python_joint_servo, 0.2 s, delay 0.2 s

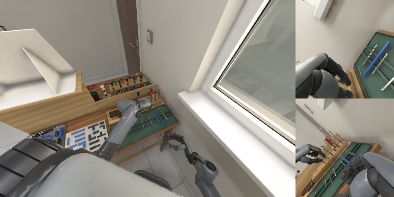R joints -22 30 -31 99 -59 29 155, 363 -19 58, -9 98 -18, 99 6 -16, 30, tips 17 23 123, 26 70 125, 6 70 124, -15 70 121. L joints -11 10 -13 123 19 -56 -40, 525 178 93, 44 9 -90, -66 72 -24, 2, tips 17 -33 124, 25 -59 125, 6 -44 74, -13 -40 67. Torso joints 696. Base. Head 20 48. Camera 124 27 665, 63 23 -74, 34 -94 0
right.servo_j([-0.384, 0.515, -0.546, 1.732, -1.034, 0.514, 2.705])
right.gripper.move(0.030)
right.move_thumb(0.017, 0.023, 0.123)
right.move_index(0.026, 0.070, 0.125)
right.move_middle(0.006, 0.070, 0.124)
right.move_ring(-0.015, 0.070, 0.121)
left.servo_j([-0.184, 0.171, -0.226, 2.138, 0.335, -0.975, -0.697])
left.gripper.move(0.002)
left.move_thumb(0.017, -0.033, 0.124)
left.move_index(0.025, -0.059, 0.125)
left.move_middle(0.006, -0.044, 0.074)
left.move_ring(-0.013, -0.040, 0.067)
torso.move(0.696)
base.move(0.000, 0.000, 0.000)
head.move(0.352, 0.838)

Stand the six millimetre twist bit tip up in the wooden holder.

right.gripper.move(0.031)
right.move_thumb(0.017, 0.023, 0.124)
right.move_middle(0.006, 0.070, 0.125)
left.servo_j([0.056, 0.179, -0.364, 1.960, 0.240, -1.187, -0.173])
left.move_index(0.025, -0.060, 0.125)
left.move_middle(0.006, -0.044, 0.075)
